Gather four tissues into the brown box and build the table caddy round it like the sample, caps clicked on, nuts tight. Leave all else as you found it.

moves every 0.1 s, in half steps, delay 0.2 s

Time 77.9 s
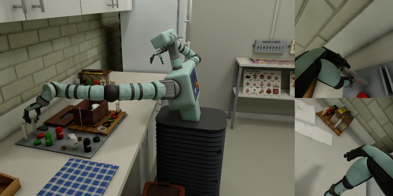C522 R518612712500600500405500530081t513490603i518589604m503590605e599609725 L351638511487599497596514523014t513476604i520449605m505449605e454602517

Lt501500500i500501499m500501499
Lt501492498i499504498m500503498
Lt502484495i498507497m500506496
Lt502480493i498509497m500508496
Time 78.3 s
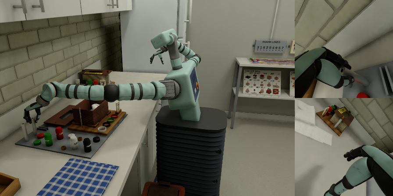C522 R518612712500600500405500530081t513490603i518589604m503590605e599609725 L351637511487599497596514523012t513475604i520451605m505451605e454602517

hold
Li498510496m499509496
hold
hold
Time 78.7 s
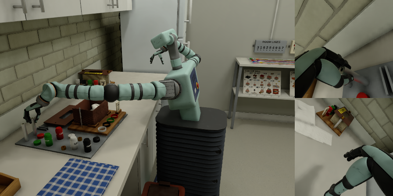C522 R518612712500600500405500530081t513490603i518589604m503590605e599609725 L351638511487599497596514523009t513473604i520451605m505452605e454602517

L504482500
L504466500
L504450500
L506438501500502500500
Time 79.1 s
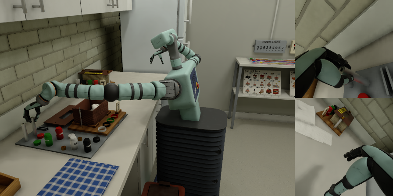C522 R518612712500600500405500530081t513490603i518589604m503590605e599609725 L351634511487599497596514523009t513473604i520451605m504452605e453600517

L521426515500508500500
L537416528500516500500
L547410534502520501500t500482493e530456457
L551410536502522501500
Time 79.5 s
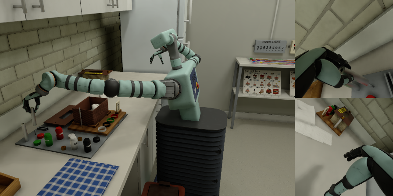C522 R518612712500600500405500530081t513490603i518589604m503590605e599609725 L354619514486599497598514517009t513473604i520451605m504453605e456594514

L558418543500520500500
L564430553500520500500
L573448561501522498500
L580466565501522498500
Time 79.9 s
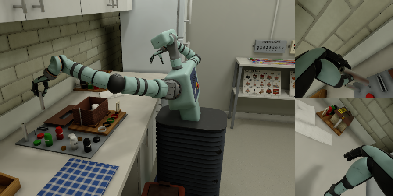C522 R518612712500600500405500530081t513490603i518589604m503590605e599609725 L366602524485599499599515501008t513473604i520451605m504452605e463586506

L584482567501520498500
L585492568501520498500
L584498570501522498500
L584498570501522498500
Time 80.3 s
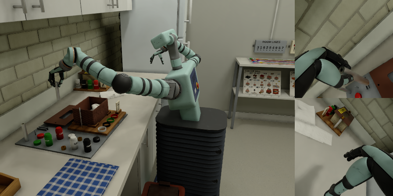C522 R518612712500600500405500530081t513490603i518589604m503590605e599609725 L384597539485599501598515486008t513473604i520451605m504452605e471584497

L584498570501522498500e520490486
L584498570501520498500e515490490
L585498568501520498500e509490496
L585502568500522496500
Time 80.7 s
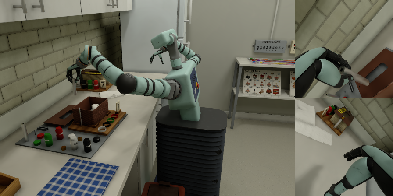C522 R518612712500600500405500530081t513490603i518589604m503590605e599608725 L402597555485599504594515471008t513473604i520451605m504452605e476582493

L583506569500522496500
L579510567501522498500
L566520554501522498500
L550524538501520498500
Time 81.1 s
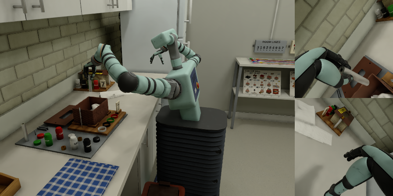C522 R518612712500600500405500530081t513490603i518589604m503590605e599608725 L419599570486599505589514456008t513473604i520451605m504452605e477581493

L528516519501512498500
hold
L503500499
hold
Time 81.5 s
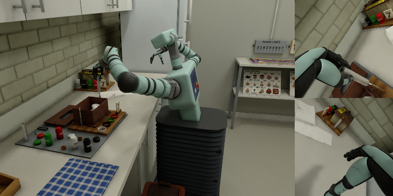C522 R518612712500600500405500530081t513490603i518589604m503590605e599608725 L426603576488599507584514448008t513473604i520451605m504452605e477581493

hold
L503496499
hold
L501496498
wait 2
L499498502499500497500
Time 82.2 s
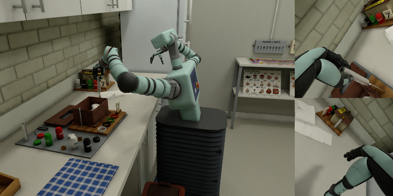C522 R518612712500600500405500530081t513490603i518589604m503590605e599608725 L425603576488599507584514448008t513473604i520451605m504452605e477581493

L500502504498500496500
L501504503
L501504498
L502504497t499482493
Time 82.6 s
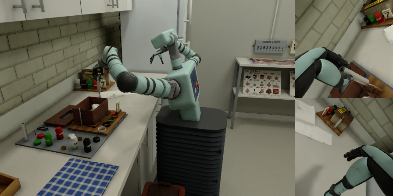C522 R518612712500600500405500530081t513490603i518589604m503590605e599608725 L425604577490599506584512448008t513473604i520451605m504452605e475581494

L502506497
L501512498
L501514498
L501514498
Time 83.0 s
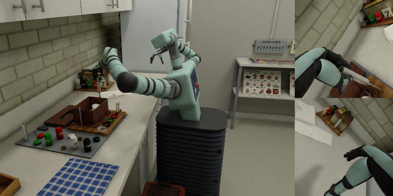C522 R518612712500600500405500530081t513490603i518589604m503590605e599608725 L425605576489599506584512448008t512472603i520451605m504452605e476582494

L499512497499500497500
Lt502484494i498510497
hold
L501508498
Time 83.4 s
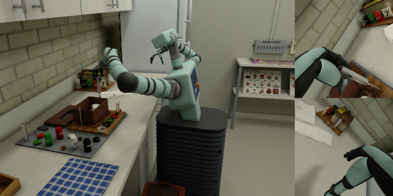C522 R518612712500600500405500530081t513490603i518589604m503590605e599608725 L425605577490599506585512448008t511471603i521451605m504451605e476582494

L501494498
L501482498
L501484498
hold
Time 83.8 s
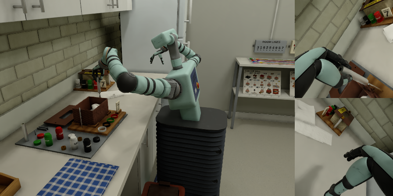C522 R518612712500600500405500530081t513490603i518589604m503590605e599608725 L425604577490599506585511448008t511472603i521452605m504451605e475581494

L504494498
hold
hold
Li497511495
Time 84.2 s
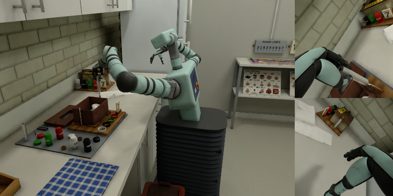C522 R518612712500600500405500530081t513490603i518589604m503590605e599608725 L425603576490599506585511448008t511472603i521452605m504451605e475581494

L501498498
L501498498
L501498498
hold
hold
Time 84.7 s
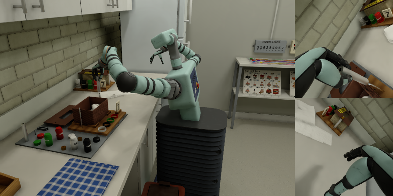C522 R518612712500600500405500530081t513490603i518589604m503590605e599608725 L425603576490599506585511448008t511472603i521452605m504451605e475581494

L501500498498500499500t503483494i497510496
L503502499497500498500
L503504499497500498500
L501506498
L501508498
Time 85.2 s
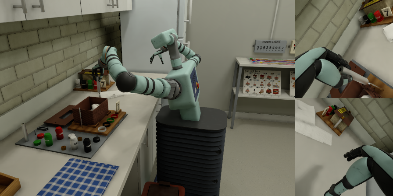C522 R518612712500600500405500530081t513490603i518589604m503590605e599608725 L425604576492600504585509448008t511472603i520452605m504452605e475581495

L503510499
L503514499
L501516498
L499518497
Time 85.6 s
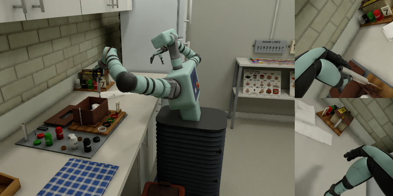C522 R518612712500600500405500530081t513490603i518589604m503590605e599608725 L425605577491600504585510448008t511472603i520452605m504452605e475582495

hold
hold
hold
hold
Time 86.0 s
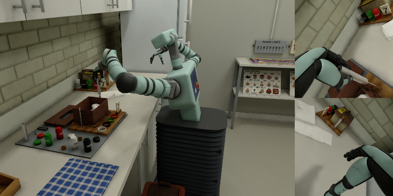C522 R517612712500600500405500530081t513490603i518589604m503590605e599608725 L425608576492600504585509448008t511472604i520452605m504452605e475582495

hold
L503494499
L503494499
hold
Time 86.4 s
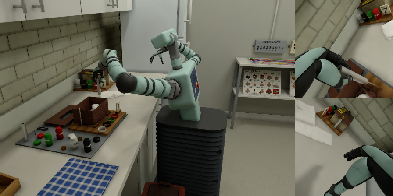C522 R518612712500600500405500530081t513490603i518589604m503590605e599608725 L425608576492600504585509448008t511472604i520452605m504452605e475582494

hold
L504522498
L503548499
L501560498499500497500
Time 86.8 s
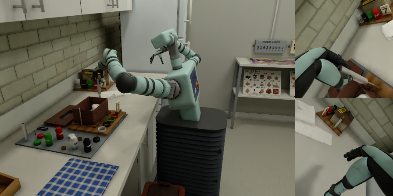C522 R518612712500600500405500530081t513490603i518589604m503590605e599608725 L425610576492600503585509448008t511472604i520452605m504452605e475583494

L501564498
L501566498501500498500t504483494
L501564498501500498500
L503556499501500498500
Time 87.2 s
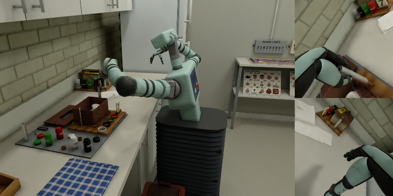C522 R518612712500600500405500530081t513490603i518589604m503590605e599608725 L425624576493600503585508448008t512472604i520452605m504452605e474587493

L503544499499500497500
L501524498
hold
hold
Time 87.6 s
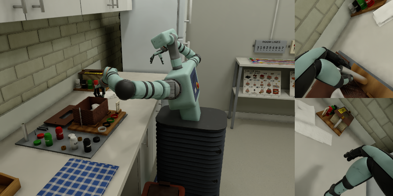C522 R518612712500600500405500530081t513490603i518589604m503590605e599608725 L425634576495600503585506448008t513473604i520452605m504452605e473590493

hold
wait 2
L500498500t501482493m501508496
hold
hold
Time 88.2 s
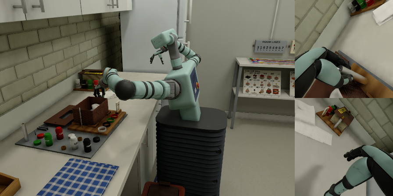C522 R518612712500600500405500530081t513490603i518589604m503590605e599608725 L425635576495600503585506448008t513473604i520452605m504452605e473590493

L500498500
hold
L501498498t500486496i498508497m500506498
Lt500495499i499503499m500502499
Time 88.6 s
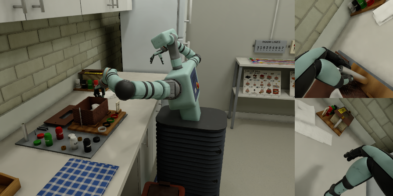C522 R518612712500600500405500530081t513490603i518589604m503590605e599608725 L425635576495600503585506448009t513473604i520452605m505452605e473590493

Lt500501500i500499500m500499500
Lt500501500
Lt500501500i500498500m500498500
Lt500502500i500498500m500497500
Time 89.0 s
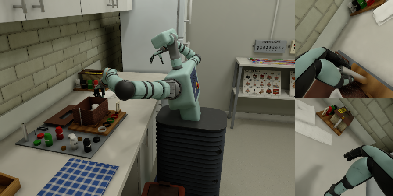C522 R518612712500600500405500530081t513490603i518589604m503590605e599608725 L425635576495600503585506448012t513476604i520450605m505451605e473590493

Lt500505500i500493500m500492500
Lt500505500i500493500m500492500
Lt500502500m500495500
hold
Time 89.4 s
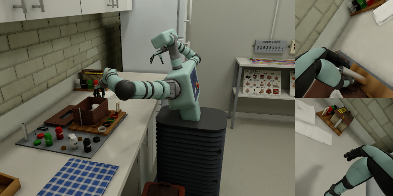C522 R518612712500600500405500530081t513490603i518589604m503590605e599608725 L425635576495600503585506448023t513480604i520444605m506444605e473590493

L503494499t500499500
L503476499e502490501
L501456498e503484502
L501442498e502484504
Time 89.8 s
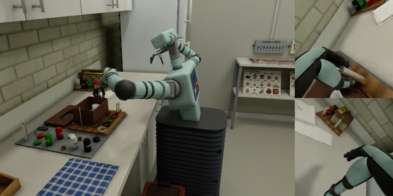C522 R518612712500600500405500530081t513490603i518589604m503590605e599608725 L425633577495600503585506448025t513479604i520442605m506443605e473589493

L503442499e502484504
L503462499
hold
L501496498
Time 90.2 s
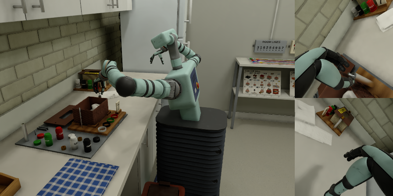C522 R518612712500600500405500530081t513490603i518589604m503590605e599609725 L425622577495600503585506448024t513479604i520442605m506443605e474585493

hold
L499494495502498501500t500503500i500497500m500497500
L481482477509488501500
L462470457517476503500
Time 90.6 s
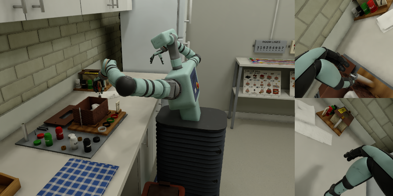C522 R518612712500600500405500530081t513490603i518589604m503590605e599609725 L425622576495600503585506448025t513480604i520442605m506442605e475585493

L447474439519470504500
L437484429518470506500
L432494426518470506500
L430498425519470504500
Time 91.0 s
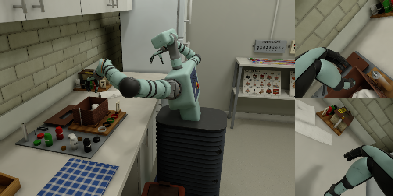C522 R518612712500600500405500530081t513490603i518589604m503590605e599609725 L413617564490598515594514468030t512482604i520439605m506440605e480586488

L430498425517470503500
L432498426516470505500
L432498426518470506500
L432498426518468506500
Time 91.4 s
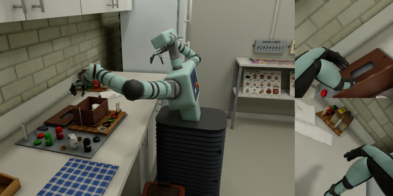C522 R518612712500600500405500530081t513490603i518589604m503590605e599609725 L397617548483595525598519492030t512482604i520439605m506440605e483588486

L432498426518468506500
L434498427518470506500
L433498429519470504500
L433498429519470504500e474506517
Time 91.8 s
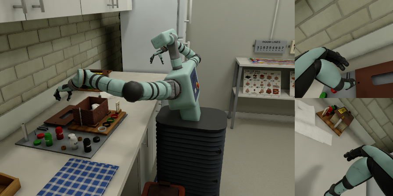C522 R518612712500600500405500530081t513490603i518589604m503590605e599609725 L382617532474590533596521518030t512482604i520439605m506440605e482590486

L433498429518468506500e469506521
L433498429518468506500
L432504430518470506500
L432510430518470506500
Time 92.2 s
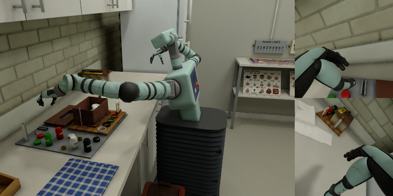C522 R518612712500600500405500530081t513490603i518589604m503590605e599608725 L366617515463584539588519543030t512482604i520439605m506440605e475592490

L434522434518468506500
L440536440516468505500
L455542453516468505500
L470540471516470505500
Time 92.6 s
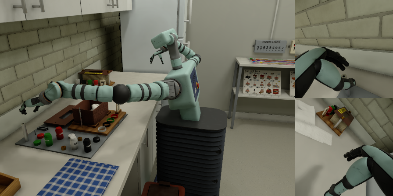C522 R518612712500600500405500530081t513490603i518589604m503590605e599608725 L351623500452578540576514564030t512482604i520439605m506440605e465598499

L486524487510482503500
L498506499503494502500
hold
hold
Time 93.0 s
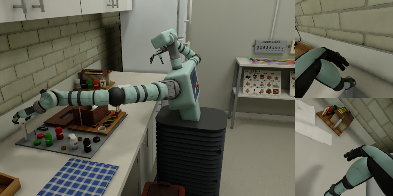C522 R518612712500600500405500530081t513490603i518589604m503590605e599608725 L347628496444573539566510575030t512482604i520439605m506440605e461602503

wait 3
L503496502
hold
hold
L504516500
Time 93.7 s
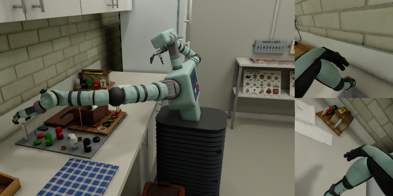C522 R518612712500600500405500530081t513490603i518589604m503590605e599608725 L347628496444573539566510575030t512482604i520439605m506440605e461602503

L504534500
L504540500
L504536500
L504520500
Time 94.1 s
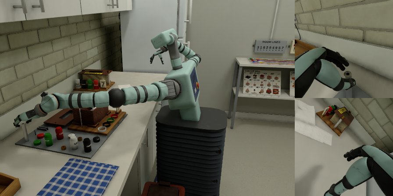C522 R518612712500600500405500530081t513490603i518589604m503590605e599608725 L347635496444573539566510575030t512482604i520439605m506440605e461604502

hold
hold
Lt500497500i500503500m500503500
Lt500494500i500505500m500505500
Li500505500m500505500
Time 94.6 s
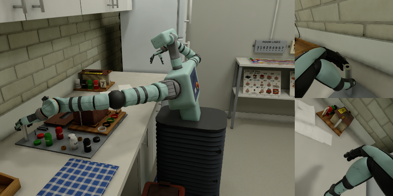C522 R518612712500600500405500530081t513490603i518589604m503590605e599608725 L347638496444573539566510575029t512482604i520440605m506440605e461605502

Lt500495500i500505500m500505500
Lt500496500i500505500m500505500
Lt500497500i500506500m500505500
Lt500496500i500506500m500505500
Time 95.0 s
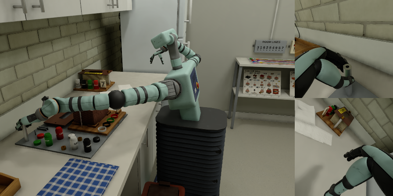C522 R518612712500600500405500530081t513490603i518589604m503590605e599608725 L347638496444573539566510575017t513475604i520446605m506447605e461605502

Lt500501500i500506500m500501500
Lt500496499i499502499m500502499
Lt501488496i498505498m499505497
Lt502480493i498507497m499508496
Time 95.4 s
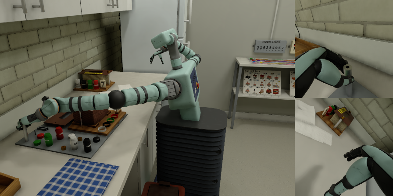C522 R518612712500600500405500530081t513490603i518589604m503590605e599608725 L347638496444573539566510575013t513476605i521451606m506449606e461605502

Lt502479493i498508497m499509496
Li499509496
Lm500510496
hold
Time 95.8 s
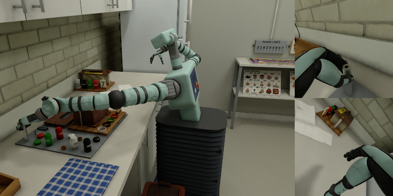C522 R518612712500600500405500530081t513490603i518589604m503590605e599608725 L347638496444573539566510575010t513473604i520451605m505450605e461605502

hold
hold
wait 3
L503482499
L503464499
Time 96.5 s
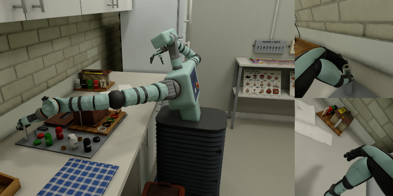C522 R518612712500600500405500530081t513490603i518589604m503590605e599608725 L347638496444573539566510575010t513473604i521451605m506450605e461605502

L504448500
L508438502e501472503
L521428508500508500500e516462488
L539420513500514500500
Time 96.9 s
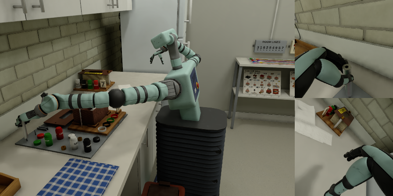C522 R518612712500600500405500530081t513490603i518589604m503590605e599608725 L347630496444573539566510575010t513473604i521451605m506450605e462601502

L548416517500516500500
L553414520500518500500
L559420523500518500500
L568430526500518500500
